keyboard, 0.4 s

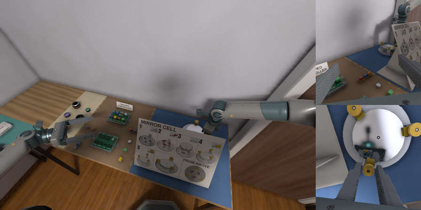R 289 731 397, 0 100 -1, 63 0 78, 32. L -354 597 387, 91 16 39, 41 -22 -88, 128. Base. Camera 1568, 0 74 67, 100 0 0

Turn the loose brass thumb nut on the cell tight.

R> f1 q23 x32
